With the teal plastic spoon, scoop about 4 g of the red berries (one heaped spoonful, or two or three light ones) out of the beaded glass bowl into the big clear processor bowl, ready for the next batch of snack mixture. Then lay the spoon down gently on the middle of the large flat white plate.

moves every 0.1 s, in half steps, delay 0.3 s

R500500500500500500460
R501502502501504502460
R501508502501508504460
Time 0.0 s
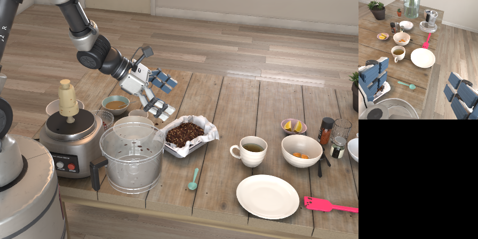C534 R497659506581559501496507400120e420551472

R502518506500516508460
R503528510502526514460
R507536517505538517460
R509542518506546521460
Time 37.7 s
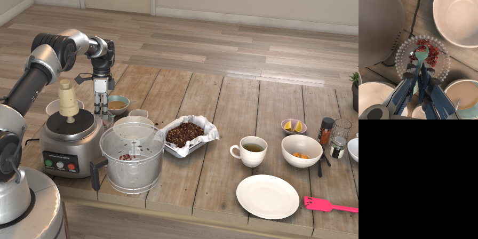C534 R431724585491599487493512599009e416631520

R519464501514502521500
R513468502515500515500
R509476502510500507500
R502490501504500501500
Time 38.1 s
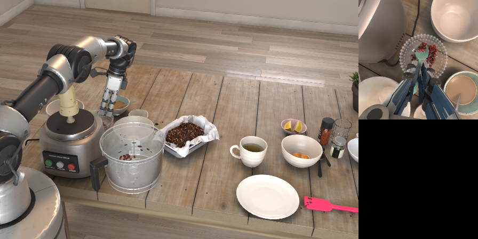C534 R436719585470595489492509599009e425638518

hold
hold
hold
hold
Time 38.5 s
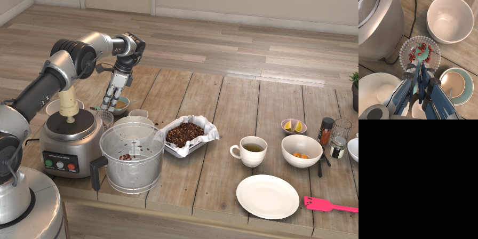C534 R438714586463593497492500600009e429633516

hold
hold
R507494494501506502500
R511486487501510502500
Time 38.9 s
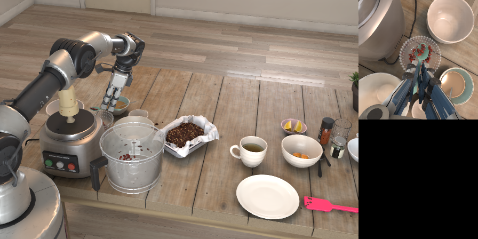C534 R438714586464593497492500600009e428632516

R519478478501516502500
R523472473501522502500
R534460459499532504500
R540450445499540504500
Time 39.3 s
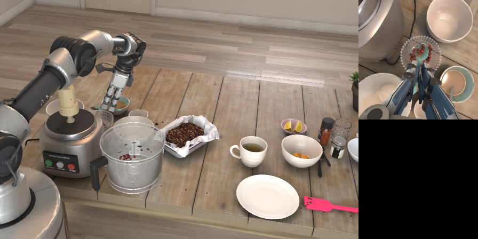C534 R439713585463593499496500600009e429629514

R544444435501546504500
R544442429501550502500
R543446423499552502500
R539450418499552502500
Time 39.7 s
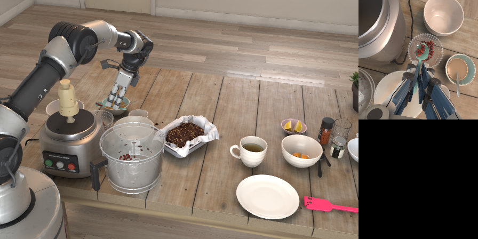C534 R445705576461592507518500598009e432615506

R534456414499552502500
R530462408498550501500
R523472404498550501500
R516482402498550499500
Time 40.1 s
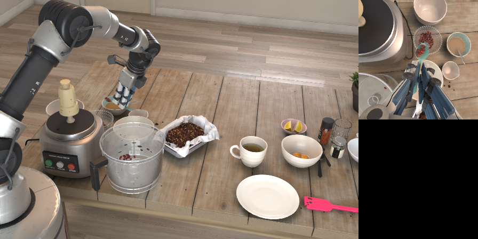C534 R454694561465591522553500585009e433595489

R508492404498552499500
R500500406496552499500
R495512410494550500500
R490528415491550498500
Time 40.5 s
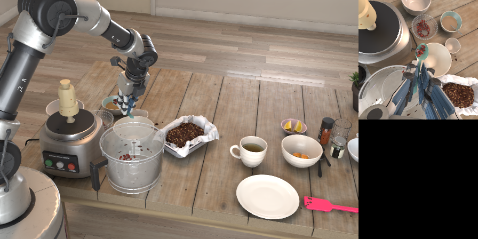C534 R460687541476591533580500559009e428581472

R490556428486544502500
R490580444478536504500
R496586472467522507500
R499568498457506510500
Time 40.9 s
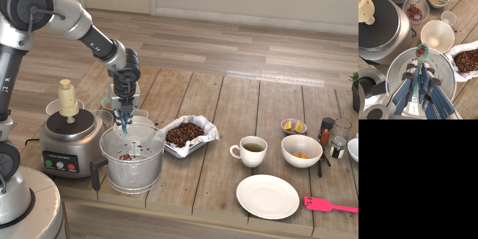C534 R459690522490592537597501525009e420574460

R504544513451496512500
R507526517449494510500
R507512519448494507500
R507504523449494504500
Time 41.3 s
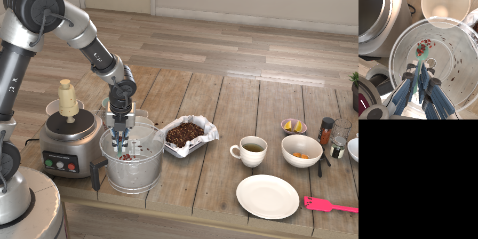C534 R458705514490598518599509507009e426579468

R507500525449492502500
R505498526448490500500
R502498529450490500500
R501498531450490500500
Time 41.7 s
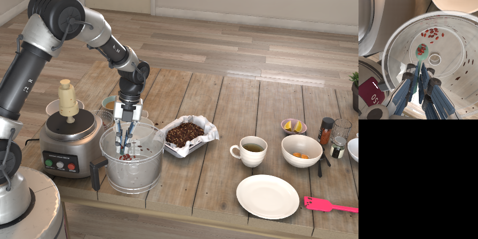C534 R459709518484597480598517507009e431590484

R502500529454490500500
R501502525462492498500
R499502517473494499500
R497502511482496501500
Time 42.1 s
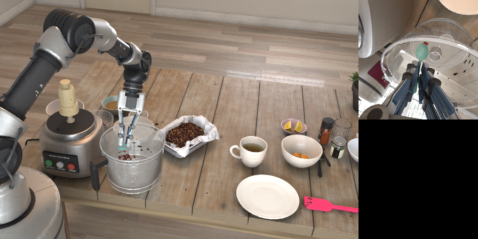C534 R460708524487583445598520507009e433609502

R499502504490498501500
hold
hold
hold
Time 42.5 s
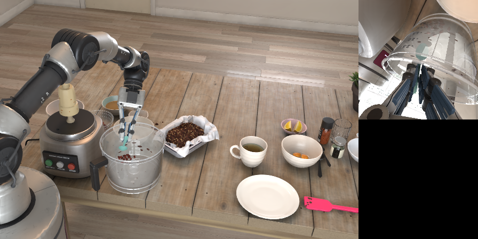C534 R460708528490569428598521507009e432625511

R499492498504500501500
R500482494511502501500
R503466489519504501500
R510452483528508503500
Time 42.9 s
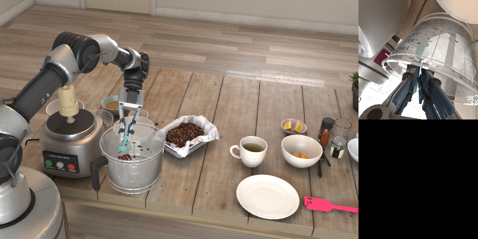C534 R460708528491568427598521507009e432626511

R522438475536512502500
R536430467544516502500
R560430462550522500500
R585440461549526498500
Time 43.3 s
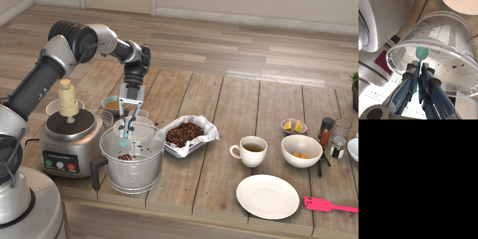C534 R461702526488576436598521506009e432613505

R604458462545530496500
R615478465538532493500
R620496468533534491500
R622510469530534487500
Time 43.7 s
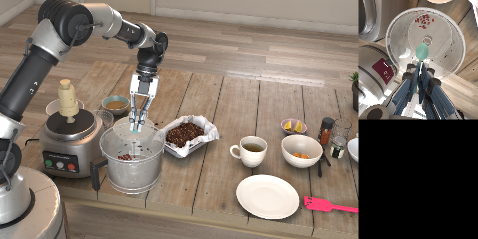C534 R473688519481593468598520499009e435593484

R620522470529536485500
R618532469529538484500
R617542467528542482500
R616548469526542480500
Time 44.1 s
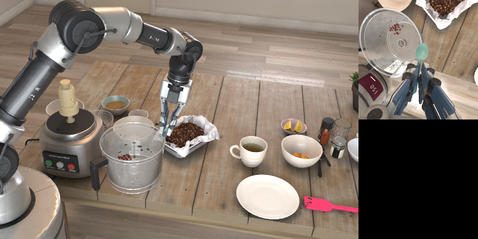C534 R498686512482598498596517479009e445592471

R613554472521540479500
R613558472515538479500
R612558470509538481500
R610558471506536484500
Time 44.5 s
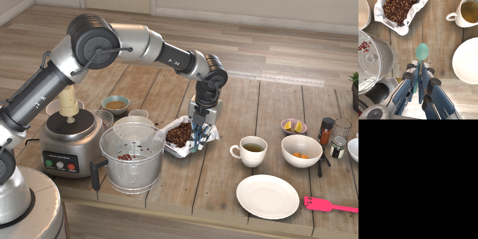C534 R522694505497598521588512455009e455597463

R611560473504534486500
R607564474501532487500
R599574476497528490500
R584580482496524493500
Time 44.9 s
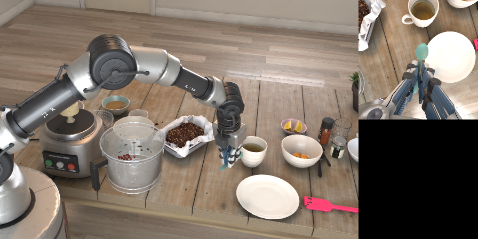C534 R546705498516595527574506434009e465608459

R561582487496516495500
R538574493498510494500
R518554499
R505536503
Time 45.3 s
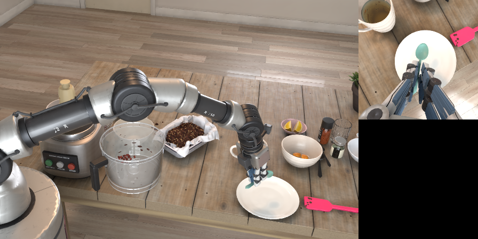C534 R567719492527594522560502420009e475630459

R499518502
R499508502
R499502502
hold
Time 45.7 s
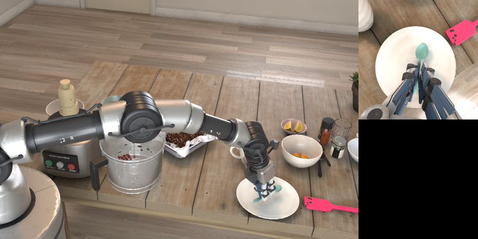C534 R572731491530593520556500417009e478642459

hold
R503504503499502502500
R504508505497502505500
R504510505497502505500
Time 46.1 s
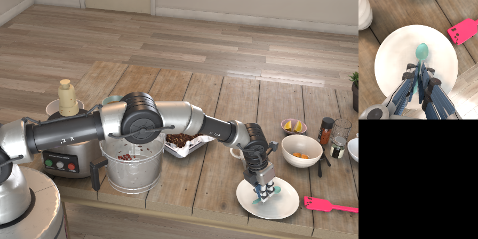C534 R572732491530593520556500417009e478643459

R505508505497502503500
R506508507497502503500
R504510505499502504500
R501508504
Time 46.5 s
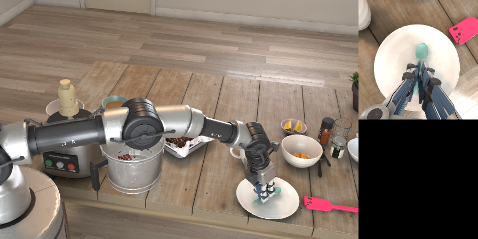C534 R572733492528594518555500417009e479649460

R502506499500500500500
R501506502
R500508500
R500508500
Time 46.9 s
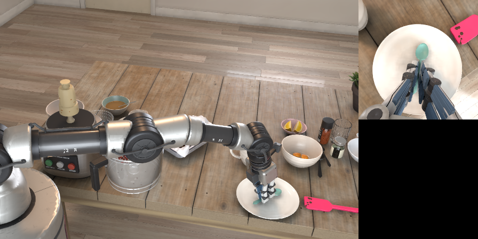C534 R573735493526595517554501416009e479659461

R499510498e500530500
R500500500e499500498
Re500490500
hold
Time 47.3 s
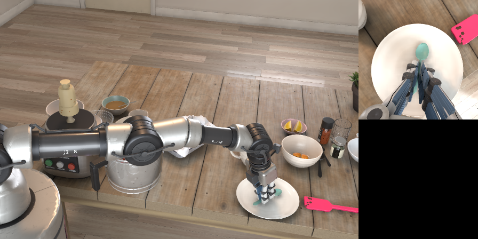C534 R573736493526595517554500416009e478662461

hold
hold
hold
R500500500500500500517
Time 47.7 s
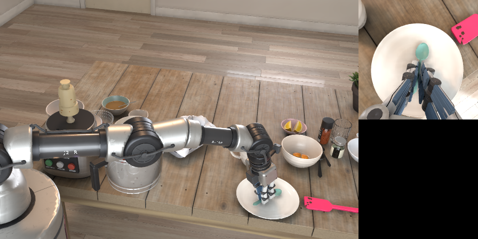C534 R573736493526595517554500416009e478662461

hold
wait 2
R500500500
hold
hold
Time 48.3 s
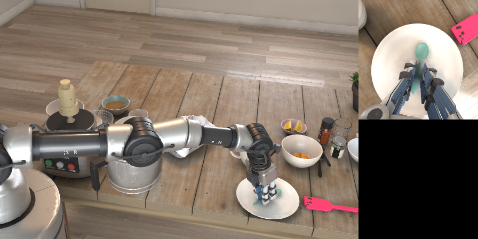C534 R573736493526595517554500416021e478662461

hold
hold
R499492498
R497482497500500500514
R493462496
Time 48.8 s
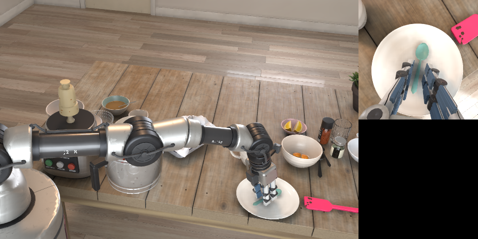C534 R573736493526595517554500416026e478662461

R488446495500500500534
R487426491
R485416490500500500536
R485408490
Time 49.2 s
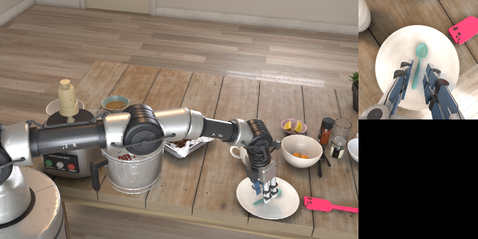C534 R572730492526595517554500416035e479653461

R483410490499500502524
R485420490
R487434491
R491452492500500500500
